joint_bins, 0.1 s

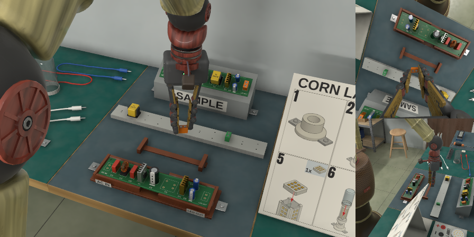R joints -16 26 27 81 1 46 -23, 644 175 955, 1 1 -100, -62 78 0, 21. Torso joints 251. Camera 54 -182 1520, 66 41 -63, 55 -84 2

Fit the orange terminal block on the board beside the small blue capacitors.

131 122 131 135 128 123 166 33 128
